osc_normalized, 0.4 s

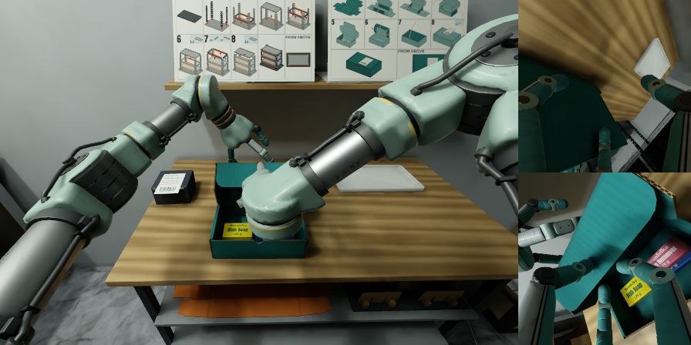R 549 -2 190, 85 8 -52, -52 -4 -86, 36, tips 0 -26 147, 23 13 146, -22 13 146. L 680 -1 201, 19 -55 -82, 87 -29 40, 103, tips 0 60 146, 52 -30 147, -52 -30 147. Base. Head 0 33. Camera 115 0 519, 84 0 -55, 0 -100 0

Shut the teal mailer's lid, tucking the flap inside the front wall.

[-0.192, 0.005, -0.151, -0.010, 0.083, 0.002, 0.52, 0.000, 0.000, 0.000, 0.000, 0.000, 0.000, 0.000, 0.000, 0.000, -0.094, -0.003, -0.242, 0.012, 0.023, -0.023, -0.46, 0.000, 0.000, 0.000, 0.000, 0.000, 0.000, 0.000, 0.000, 0.000, 0.000, 0.000, 0.000, 0.000, 0.000]
